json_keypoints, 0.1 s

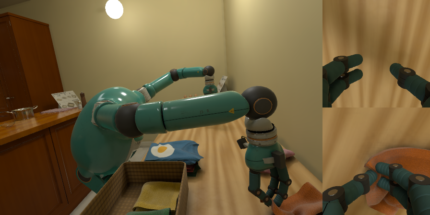R 644 -482 839, 10 2 -99, 87 49 10, 0, tips 0 -7 146, 12 7 147, -12 8 147. L 555 274 905, 0 -6 -100, 100 -1 0, 37, tips 0 28 145, 12 -26 146, -12 -26 146. Base. Camera 512 -887 1156, -24 95 -18, 97 22 -12
{"right": {"points": [631.7, -484.2, 958.5, 635.4, -486.8, 838.2, 652.7, -477.1, 840.2], "thumb": [0.0, -6.7, 146.2], "index": [11.5, 7.1, 146.9], "middle": [-11.5, 7.9, 146.9]}, "left": {"points": [554.0, 280.8, 1025.2, 583.1, 273.7, 905.5, 526.1, 274.3, 905.2], "thumb": [0.0, 27.6, 145.4], "index": [11.5, -26.5, 146.5], "middle": [-11.5, -26.5, 146.1]}, "base": [0.0, 0.0, 0.000]}

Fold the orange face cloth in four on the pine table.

{"right": {"points": [625.1, -482.1, 990.2, 632.4, -485.9, 870.0, 649.5, -475.8, 872.4], "thumb": [0.0, 11.5, 136.7], "index": [11.5, -5.8, 141.1], "middle": [-11.5, -5.6, 141.0]}, "left": {"points": [552.9, 282.2, 1028.8, 582.0, 269.5, 909.6, 524.7, 270.6, 909.3], "thumb": [0.0, 28.0, 145.0], "index": [11.5, -26.6, 146.4], "middle": [-11.5, -26.6, 146.0]}, "base": [0.0, -0.2, 0.000]}
